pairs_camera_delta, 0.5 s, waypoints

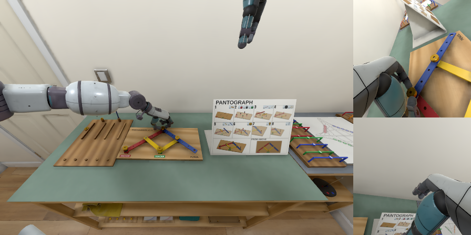R 208 -242 362, 0 78 63, 45 -56 69, 119, tips 21 -14 152, 30 130 154, 6 130 155. L -87 68 748, 0 76 65, -95 21 -24, 10, tips 24 -36 134, 26 -79 136, 9 -54 92. Base. Camera 570, 0 -77 -63

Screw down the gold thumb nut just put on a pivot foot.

R: position x=+0 y=+0 z=+0 rotation rx=+0.1 ry=-0.1 rz=-0.1 thumb thumb_x=+0 thumb_y=+0 thumb_z=+0 index index_x=+0 index_y=+0 index_z=+0 middle middle_x=+0 middle_y=+0 middle_z=+0 | L: position x=+1 y=+1 z=+1 rotation rx=+0.0 ry=+8.0 rz=+6.5 grip=-10 thumb thumb_x=+0 thumb_y=-4 thumb_z=-3 index index_x=+1 index_y=+7 index_z=-3 middle middle_x=+0 middle_y=+1 middle_z=-4 | base forward=+0 left=+0 turn_left=+0.0
